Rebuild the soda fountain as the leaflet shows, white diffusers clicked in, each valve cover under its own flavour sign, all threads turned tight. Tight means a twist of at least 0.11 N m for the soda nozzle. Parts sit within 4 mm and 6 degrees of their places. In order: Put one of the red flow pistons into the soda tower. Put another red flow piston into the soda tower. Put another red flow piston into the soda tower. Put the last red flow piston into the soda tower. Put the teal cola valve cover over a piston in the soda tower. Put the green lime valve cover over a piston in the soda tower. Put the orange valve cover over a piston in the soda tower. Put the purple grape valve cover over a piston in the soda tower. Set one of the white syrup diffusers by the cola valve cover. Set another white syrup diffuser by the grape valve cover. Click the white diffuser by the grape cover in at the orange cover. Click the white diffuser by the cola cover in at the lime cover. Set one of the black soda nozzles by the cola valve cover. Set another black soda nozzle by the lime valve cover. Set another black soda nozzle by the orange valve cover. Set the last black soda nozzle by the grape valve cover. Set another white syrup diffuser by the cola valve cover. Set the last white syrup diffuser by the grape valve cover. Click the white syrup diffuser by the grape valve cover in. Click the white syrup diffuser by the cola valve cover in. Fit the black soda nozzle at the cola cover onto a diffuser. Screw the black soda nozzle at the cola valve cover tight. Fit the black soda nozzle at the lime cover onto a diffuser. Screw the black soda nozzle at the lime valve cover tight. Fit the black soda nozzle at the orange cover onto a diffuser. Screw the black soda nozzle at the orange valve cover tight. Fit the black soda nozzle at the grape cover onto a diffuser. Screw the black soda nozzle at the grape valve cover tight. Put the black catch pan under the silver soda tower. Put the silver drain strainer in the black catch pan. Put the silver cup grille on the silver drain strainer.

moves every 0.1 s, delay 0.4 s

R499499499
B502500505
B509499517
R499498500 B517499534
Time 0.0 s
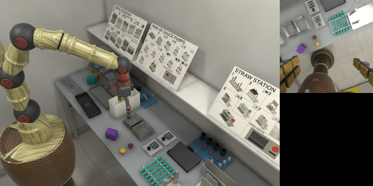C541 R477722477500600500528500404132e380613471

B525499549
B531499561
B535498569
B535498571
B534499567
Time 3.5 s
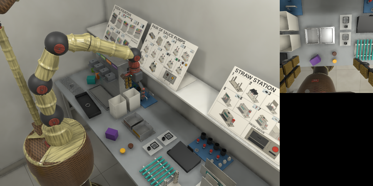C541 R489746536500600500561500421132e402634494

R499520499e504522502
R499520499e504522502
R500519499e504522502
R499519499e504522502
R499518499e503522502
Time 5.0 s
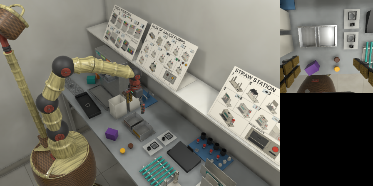C541 R489778536500600500561500421132e402666494

R499520499e504522502
R499519499e503521502
R500517499e503521502
R499514499e502520501
R499511499e501518501
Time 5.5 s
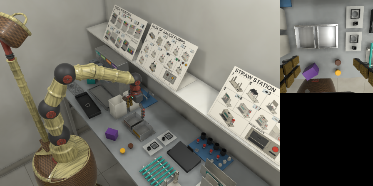C541 R489789536500600500561500421132e402677494

R499506499e502512501
hold
R500499499
hold
hold
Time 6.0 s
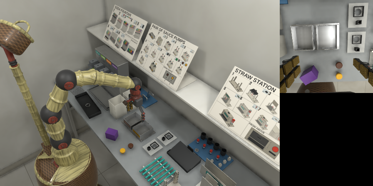C541 R489797536500600500561500421132e402687494

hold
R518505495502500498488
R538510491503500496470
R555516487504500495500
R563518486505500494460
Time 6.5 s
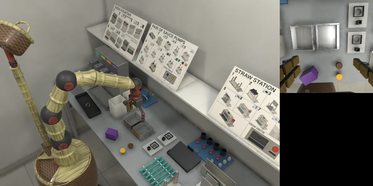C541 R489797536500600500561500421132e402688494

R566519485506500492460
R567517485506500491460
R566517485505500491460
R567517486505501492460
R567518487506501492460
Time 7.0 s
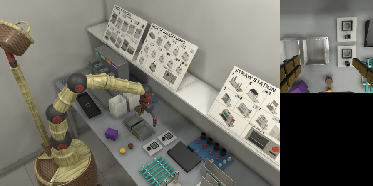C541 R513804531507600506561501421126e415693496

R568518487506500491460
R567517487506500491460
R566516488505500491460
R566516488505500491462
R567516489505500491500
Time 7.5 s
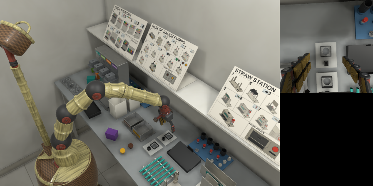C541 R547814524519597516561501421082e437705494

R566513490505501492500
R561510492504501493500
R547505493503500495500
R531502496502500496500
R515498498
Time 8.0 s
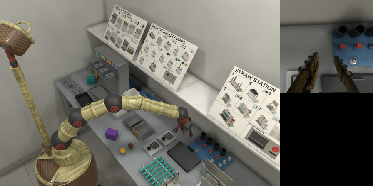C541 R582823518530592524561501421036e459724491

hold
hold
hold
hold
hold
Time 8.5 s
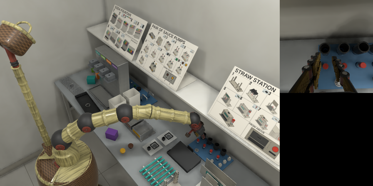C541 R600826515535589528561501421030e472742488

hold
R497497501
hold
R498497500
hold
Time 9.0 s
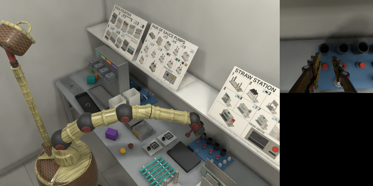C541 R600826515536589528561500421030e472742488

hold
R492505498
R488511496
R489515497
R495512499500500499484
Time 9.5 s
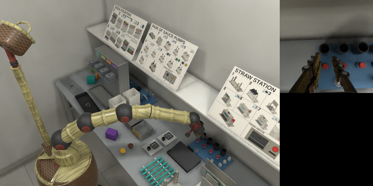C541 R600826515536589528561500421030e472742488

R498510501
R499505501500500500500
hold
hold
hold
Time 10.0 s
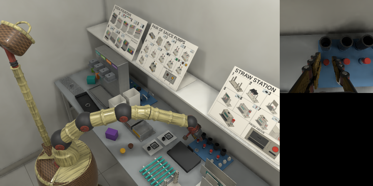C541 R597833514536589528561500421030e471741488

hold
hold
hold
hold
hold
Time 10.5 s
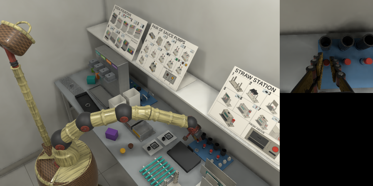C541 R597834514536589528561500421017e471741488

R497497500
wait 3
R497484500
R493471502
R479463510501500499500
R463468519501500498500
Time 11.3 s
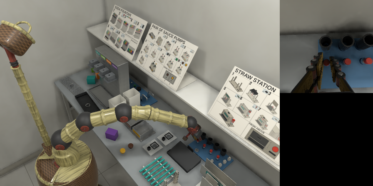C541 R597833514536589528561500421017e471741488

R451470527
R446471531
R445473533
R445475533
R445475533
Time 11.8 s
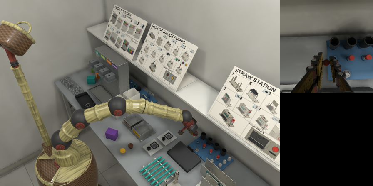C541 R587821519538588529561499421017e463729489

R444475533
R444474534
R444474535
R445474535
R445474535500499502500
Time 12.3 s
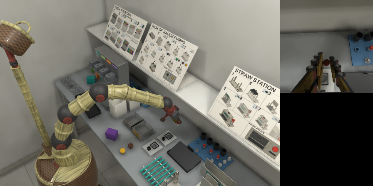C541 R559808536539588528561499421017e440708495

R445474535
R446473535
R446473535
R446473535500500501500
R446474535
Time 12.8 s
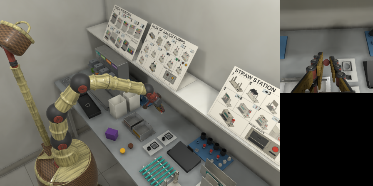C541 R531796554538588529561499421017e418695498

R447474535
R447473536500500502500
R447473536
R448473536
R448473535500499501500
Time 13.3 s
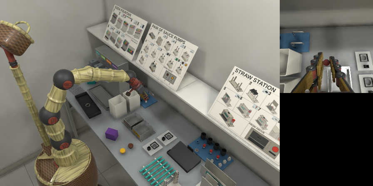C541 R504784571538588528561499421017e398688496

R448473536
R448473536
R448473537
R449474537500500501500
R450475538
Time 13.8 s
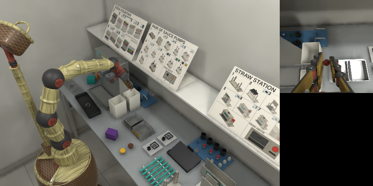C541 R477771590537589528561499421017e386685494

R452477539
R457481538
R463488535
R475498525
R486508514
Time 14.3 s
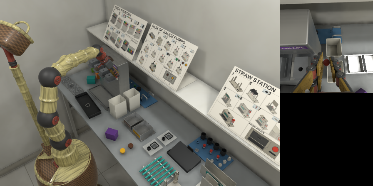C541 R451759609537589527561499421017e381684495

R495508504
hold
hold
hold
hold
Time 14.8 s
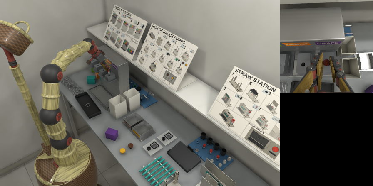C541 R437758622536589527561499421017e381685503

hold
hold
R501498497
hold
hold
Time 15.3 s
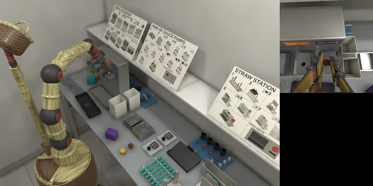C541 R437758622536589528561500421017e381685504

R500499499
hold
R501499497500500501500
R501500494499500502500
R502504493499500502500
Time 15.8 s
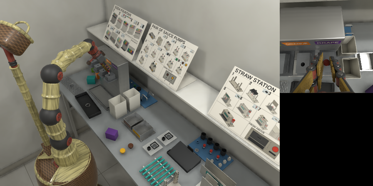C541 R437758622536589528561500421017e381685503

R501509495
R500512498
R499515498
R500517499
R502514500
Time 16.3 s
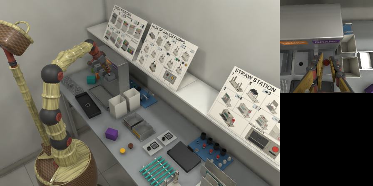C541 R438760621534590527561500421017e381685504

hold
hold
hold
R500497500
R499489502501500499500
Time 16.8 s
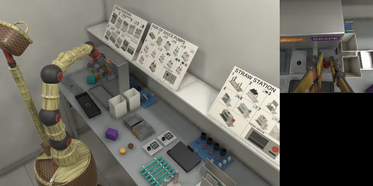C541 R437763620534590527561500421017e382685504

R498484502501500498500
R497483500501500498500
R498488498
hold
hold
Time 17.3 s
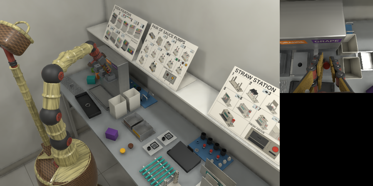C541 R438762622534590527561500421016e382685505

hold
R501501499497500504500
R502503498494500509500
R504505499492500512500
R504506499491500513500
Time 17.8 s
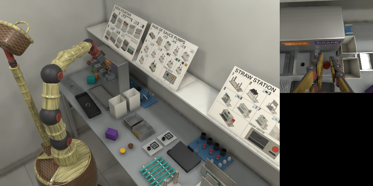C541 R437758622536589527561500421016e381685504

R503505498491500512500
R502505497492500511500
R501509497495500507500
R500512498
R499509498
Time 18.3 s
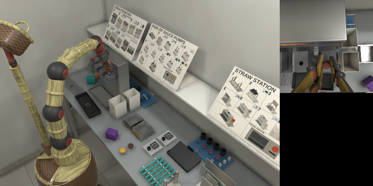C541 R439761622520597516561501421016e386687512

hold
hold
hold
R500499498500500500510
hold
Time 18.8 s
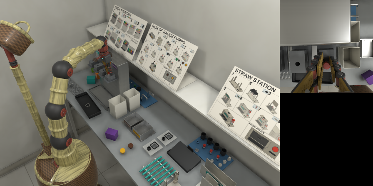C541 R439766622512599510561501421016e390689519

hold
hold
hold
hold
hold
hold
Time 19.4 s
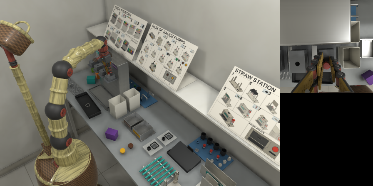C541 R439766622512599510561501421016e390689519

R500496498
R502486493
R506476486501500499500
R514477477502500498500
R522487469502500498500
R532498464502500498500
